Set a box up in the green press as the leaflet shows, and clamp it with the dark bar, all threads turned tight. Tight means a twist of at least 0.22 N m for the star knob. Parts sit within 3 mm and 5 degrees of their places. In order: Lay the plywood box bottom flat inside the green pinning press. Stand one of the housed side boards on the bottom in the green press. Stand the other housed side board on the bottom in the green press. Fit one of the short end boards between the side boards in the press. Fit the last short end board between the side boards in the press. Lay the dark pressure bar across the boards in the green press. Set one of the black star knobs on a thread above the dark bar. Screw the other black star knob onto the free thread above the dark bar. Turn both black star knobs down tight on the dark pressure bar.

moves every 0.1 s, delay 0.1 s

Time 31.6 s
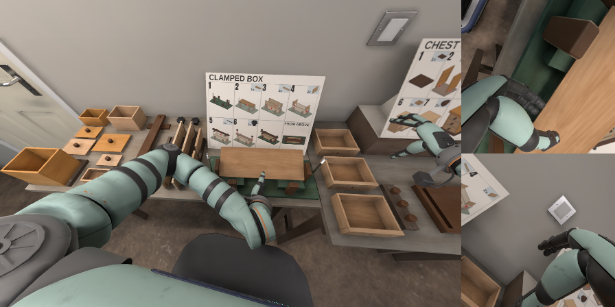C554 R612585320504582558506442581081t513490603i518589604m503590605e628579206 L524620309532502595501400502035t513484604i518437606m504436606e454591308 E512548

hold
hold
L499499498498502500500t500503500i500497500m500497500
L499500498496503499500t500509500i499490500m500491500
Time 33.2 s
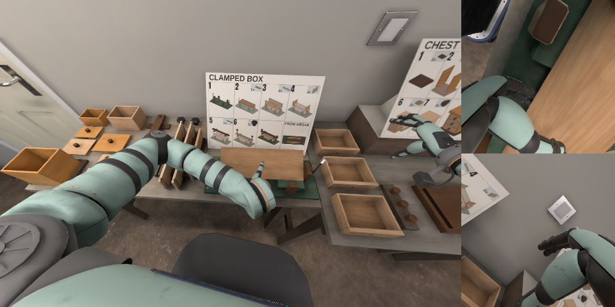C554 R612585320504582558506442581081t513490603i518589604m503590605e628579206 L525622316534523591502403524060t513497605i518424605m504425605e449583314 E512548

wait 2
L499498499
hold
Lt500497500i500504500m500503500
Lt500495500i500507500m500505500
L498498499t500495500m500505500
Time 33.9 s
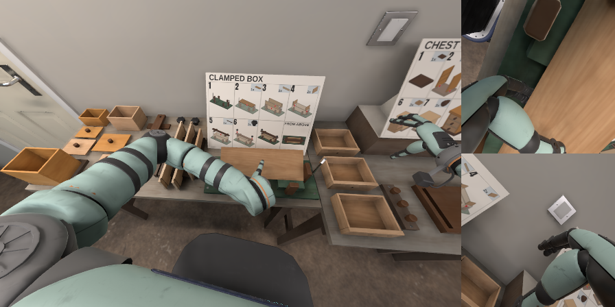C554 R612585320504582557506442581081t513490603i518589604m503590605e628579206 L525622317534523591502403524057t513496605i518426605m504426605e448583314 E512548

L498497498501500500500t500495500i500506500m500505500
L499497498502500500500t500496500i500506500m500505500
L499497498502500499500t500496500i500500501m500505500
L499497498503500499500t500496500i500498500m500505500
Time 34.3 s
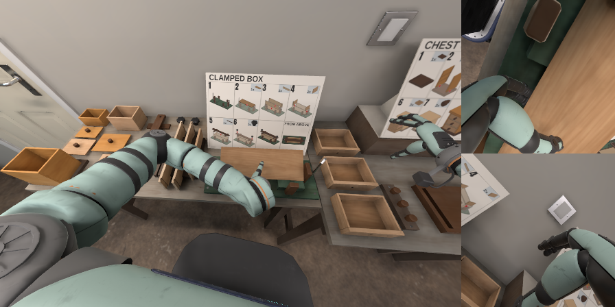C554 R612585320504582558506442581081t513490603i518589604m503590605e628579206 L524622317535522591502403523045t513490605i518433605m504432605e449583314 E512548

L499497497505500500500t500496500m500505500
L499497496505500500500t500496500m500505500
L498497495505500499500t500496500m500505500
L498497495506500499500t500496500m500505500
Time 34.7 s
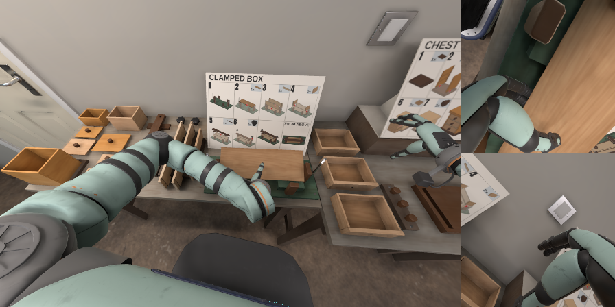C554 R612585320504582557506442581081t513490603i518589604m503590605e628579206 L524621316535516592501401516039t513486605i518431605m504437605e450584313 E512548

L499498495506500500500t500496500m499500500
L499498496506500500500t500496500m500499500
L499498496506500499500t500496500
L499497496505500499500t500496500
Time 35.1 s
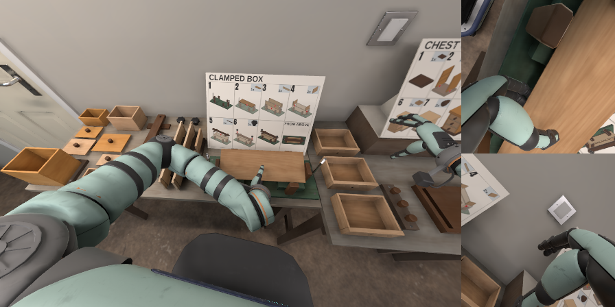C554 R612585320504582557506442581081t513490603i518589604m503590605e628579206 L524620314535508593501400508035t513482605i518431605m503439605e451586312 E512548

L499497496504500500500t500496500
L498498497504500500500t500496500
L498498497t500496500
L499497498502500500500t500496500
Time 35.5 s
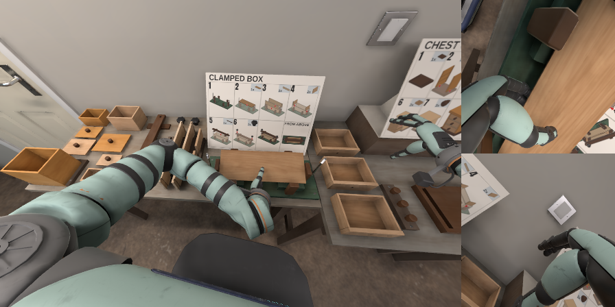C554 R612585320504582557506442581081t513490603i518589604m503590605e628579206 L524620313535502594500400501031t513478605i518431605m504438605e452588311 E512548

L499497498
L499497498t500497500
Lt500496500
hold
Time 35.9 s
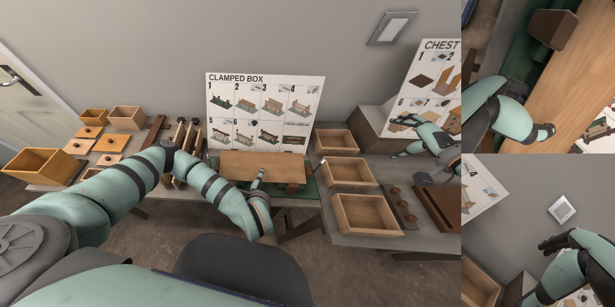C554 R612585320504582558506442581081t513490603i518589604m503590605e628579206 L524619313535500594501400500027t513473605i518431605m504438605e452589310 E512548

Lt499496500
Lt499496500
Lt500496500
Lt500496500
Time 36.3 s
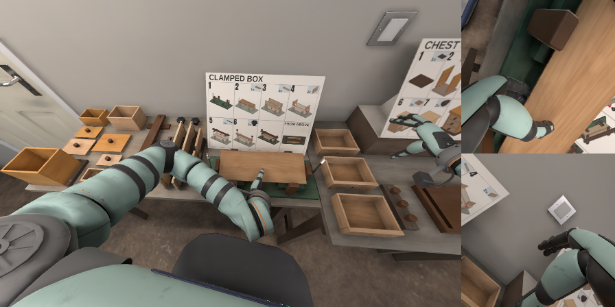C554 R612585320504582558506442581081t513490603i518589604m503590605e628579206 L524619313535500594501400500023t513470605i518431605m504438605e452589310 E512548

Lt500496500
Lt500496500
Lt500496498i500504500m500502499
Lt501489495i500510500m500505499
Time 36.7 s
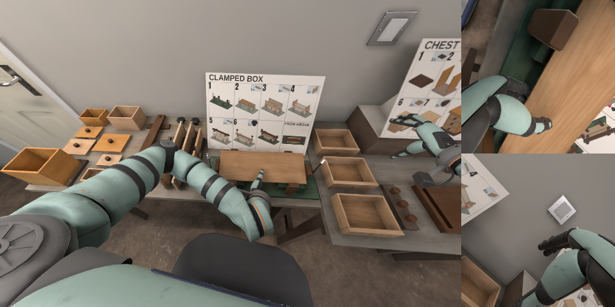C554 R612585320504582558506442581081t513490603i518589604m503590605e628579206 L524619313535500594501400500019t513465605i518431605m504438605e452589310 E512548

Lt502482490i499515498m500508497
Lt502483491i499513498m500508498
Lt502487494i500510498m500507498
Lt502491495m500508498
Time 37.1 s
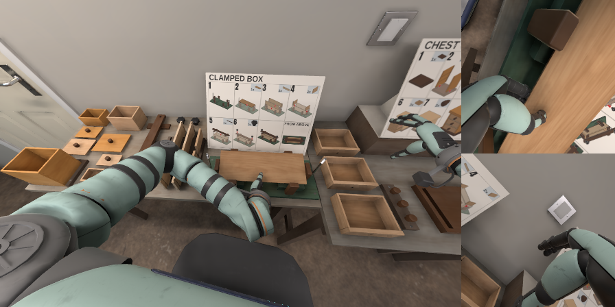C554 R612585320504582558506442581081t513490603i518589604m503590605e628579206 L524619313535500594501400500000t514454599i517442604m504442604e452589310 E512548

Lt501491495
Lt501490495i500508498m500509498
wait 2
Lt502488494i499508498m500509497
L498498498
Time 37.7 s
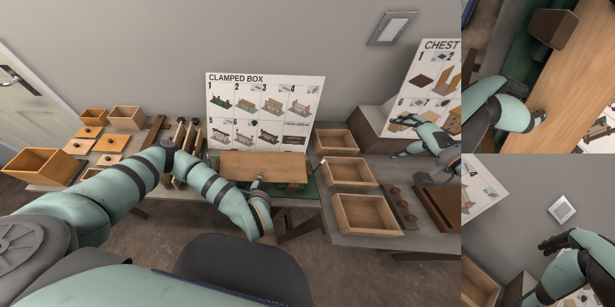C554 R612585320504582558506442581081t513490603i518589604m503590605e628579206 L524619313535500594501400500000t514454600i518443604m503443605e452589310 E512548

L499499497500500500500
L499499497499500501500
L499500497498500502500i500510497m501510496
L499501498497500502500
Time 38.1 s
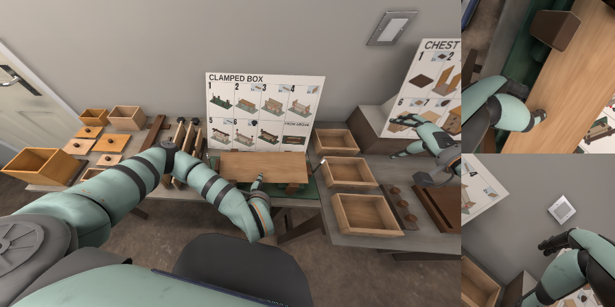C554 R612585320504582558506442581081t513490603i518589604m503590605e628579206 L524619312535501594501400500000t514453600i517442605m503443605e452589310 E512548

L499501499496500501500
L499501499495500501500t501487493m500508497
L499501499495500501500
L499502500495500501500e500494503
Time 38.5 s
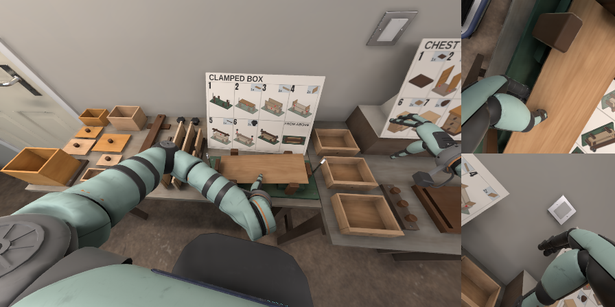C554 R612585320504582558506442581081t513490603i518589604m503590605e628579206 L524621311535509593504400508000t514454601i517443604m503444605e452589310 E512548

L499502500495500501500
L499502500495500501500
L499502500495500501500
L499501500495500500500
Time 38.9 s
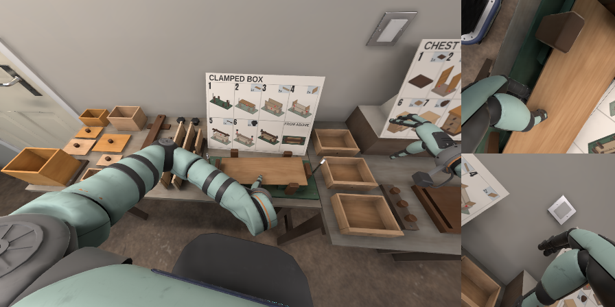C554 R612585320504582558506442581081t513490603i518589604m503590605e628579206 L524623312535516592506401515000t514454601i517443604m503444605e452587311 E512548

L499501500495500500500
L499502500495500500500
L499502500495500500500
L499501500495500500500
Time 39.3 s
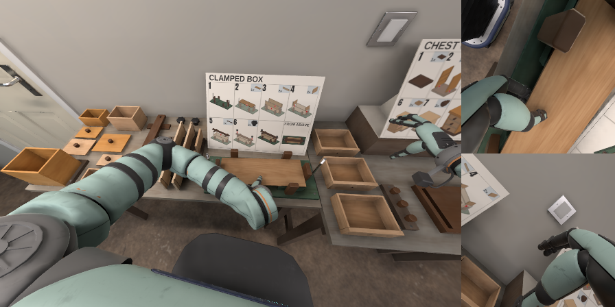C554 R612585320504582558506442581081t513490603i518589604m503590605e628579206 L524624312534524591507403523000t514454601i517443604m503443605e451587312 E512548

L499501500495500500500
L499501500496500500500
hold
L499499499
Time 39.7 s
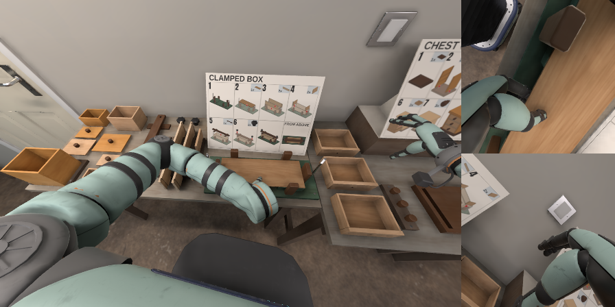C554 R612585320504582558506442581081t513490603i518589604m503590605e628579206 L524625312534529589507404529000t513454601i517443604m503443605e450586312 E512548

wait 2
Lt500493497i500504499m500505499
Lt500499500i500499500m500501500
Lt500501500m500499500
Lt500501500i500498500m500498500
Lt500502499i500498500m500498499
Lt500502500i500497500m500497500
Lt500518502i500491501m500492500
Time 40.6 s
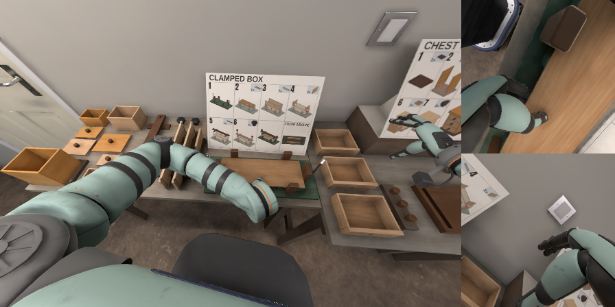C554 R612585320504582557506442581081t513490603i518589604m503590605e628579206 L524626312534530589507405529004t513457601i517440605m503440605e450586312 E512548

Lt500527502i500493501m500493500
Lt500522502i500496500m501493500
Li500501500m501494500
Li500502500m501493500
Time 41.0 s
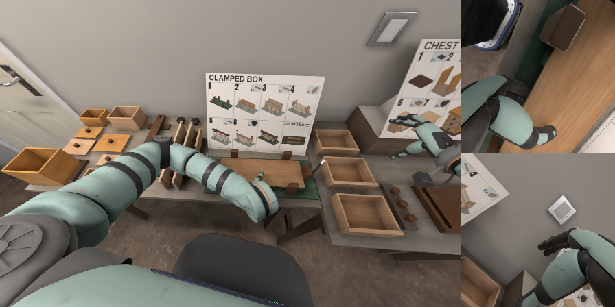C554 R612585320504582558506442581081t513490603i518589604m503590605e628579206 L524625312534530589507405529032t513480604i518434605m503437605e450586312 E512548

Li500503500
Li500504500m500493500
Li500504500m500493500
L498501495m500492500
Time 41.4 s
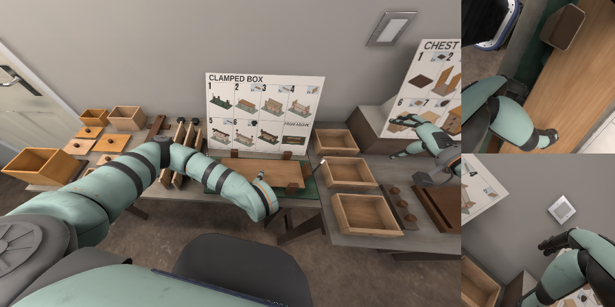C554 R612585320504582557506442581081t513490603i518589604m503590605e628579206 L524625312534530589507405530033t513482604i517437605m504436605e450586312 E512548

L498502490
L497503484
L497502479m500491499
L497499477
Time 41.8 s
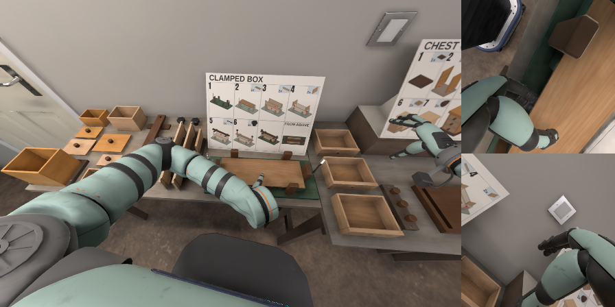C554 R612585320504582558506442581081t513490603i518589604m503590605e628579206 L524625308534530589507405530031t513482604i517439605m504436605e451587312 E512548

L498494477m500490500
L497481483m500491501
L496463492500499499500m500502501
L492457507498496498500m500508500
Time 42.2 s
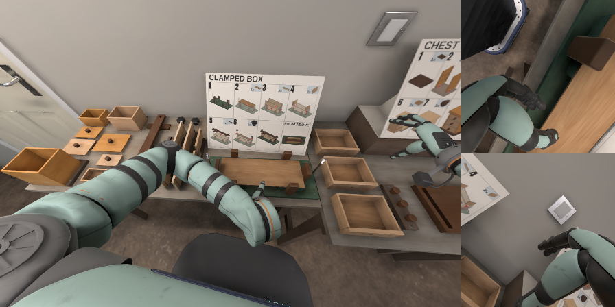C554 R612585320504582558506442581081t513490603i518589604m503590605e628579206 L523617300534530589506405530036t513482604i517439605m504427605e456587311 E512548

L485462525496493495500m500510500e479481513
L479470537495491493500m500508500e463490509
L475477543494490493500m500506500e457493505
L474480544493490492500e457495501
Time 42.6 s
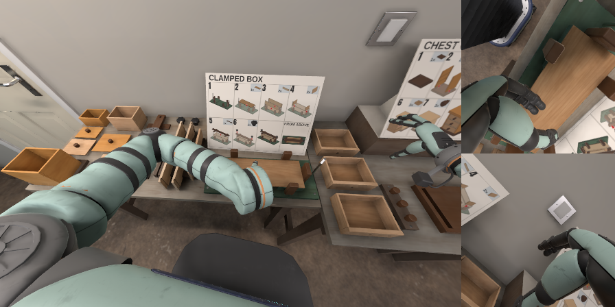C554 R612585320504582558506442581081t513490603i518589604m503590605e628579206 L516605312527535590496407537031t513482604i517439605m504437605e447581315 E512548

L474481542493489492500e459496498
L473483539493488491500
L472486533492488491500
L471491525492488490500
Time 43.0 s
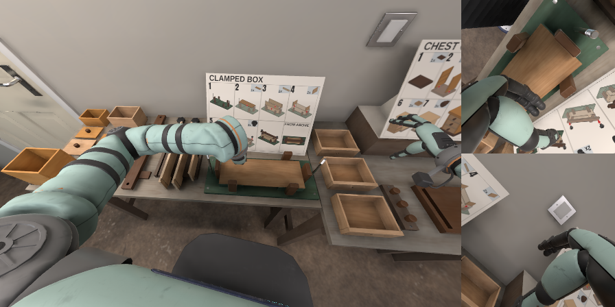C554 R612585320504582558506442581081t513490603i518589604m503590605e628579206 L503598332516544588475415547030t513482604i517439605m504439605e425579314 E512548

L471493519492487490500
L471495515491487490500e472502489
L471497511491487490500e473504487
L472500507491487491500e474504485
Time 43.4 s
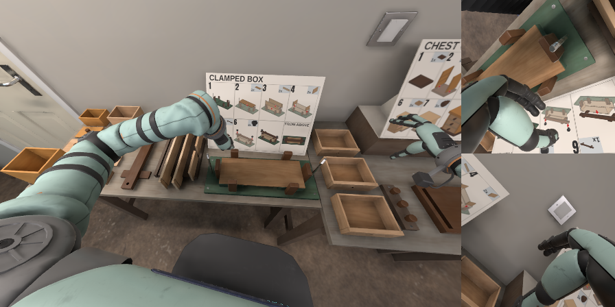C554 R612585320504582558506442581081t513490603i518589604m503590605e628579206 L492596338508553584456426551030t513482604i517439605m504440605e415578310 E512548

L472501505491487491500
L472502503492487490500
L472503500492487490500
L472503499491487491500
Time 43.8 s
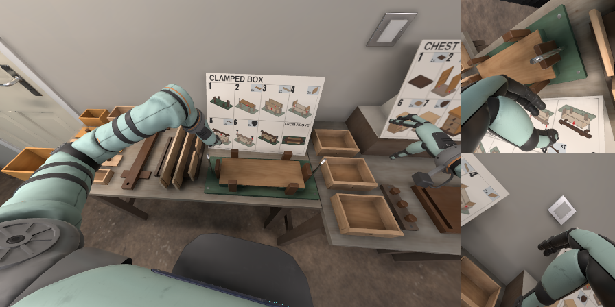C554 R612585320504582558506442581081t513490603i518589604m503590605e628579206 L478598340500565576433443549030t513482604i517439605m504440605e400580301 E512548

L473504498491488491500
L472505497491488491500e478505477
L472505497491487490500
L472504497491487490500
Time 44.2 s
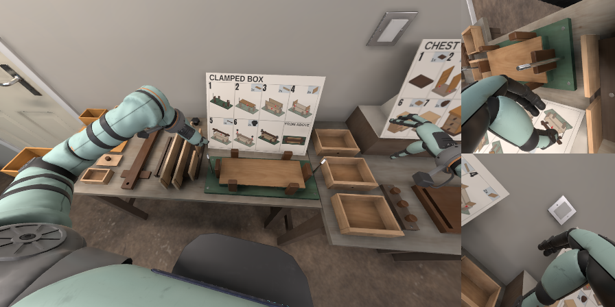C554 R612585320504582558506442581081t513490603i518589604m503590605e629579206 L468600339497575567420459543030t513482604i517439605m504440605e392580293 E512548

L472504497491487491500
L472505497491487491500
L473505497491487491500
L473505497491488491500e488503475
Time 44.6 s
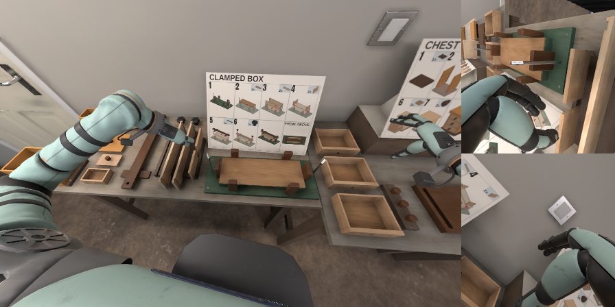C554 R612584320504582558506442581081t513490603i518589604m503590605e629579206 L455603338497584555407477530030t513482604i517439605m504440605e383580281 E512548

L472505498491488490500e490504475
L473508499491488490500e492505476
L474514501491488492500e495508479
L480517503493490494500
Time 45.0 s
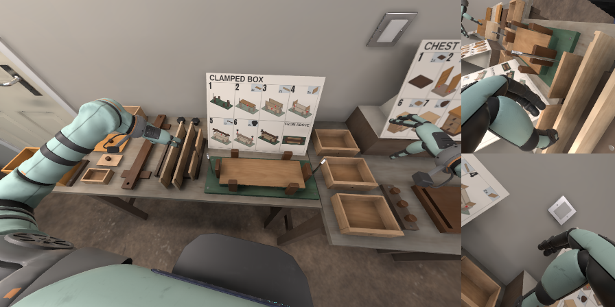C554 R612585320504582558506442581081t513490603i518589604m503590605e629579206 L442609338502591540401497512030t513482604i517439605m504440605e378583268 E512548

L490518504497495497500
L497513504499498499500
hold
hold
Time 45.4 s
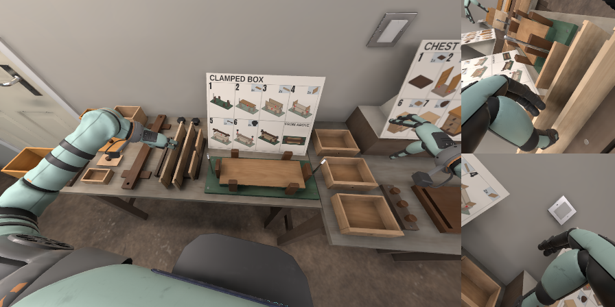C554 R612585320504582557506442582081t513490603i518589604m503590605e629579206 L440614339503593537400501507030t513482604i517439605m504440605e379586266 E512548

hold
L499499499
L500503501t500497500i500505500m500505500
L500510504
L500515506t500496500i500505500m500505500
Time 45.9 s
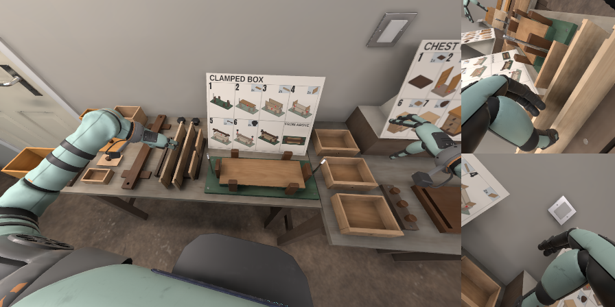C554 R612585320504582558506442581081t513490603i518589604m503590605e629579207 L440615340503593537400500507029t513482604i517440605m504440605e379587266 E512548

L501518507501501500500t500497500i500505500m500505500
L500517507t500497500i500505500m500505500
L500515506t500497500i500505500m500505500
L501510503t500496500i500505500m500505500
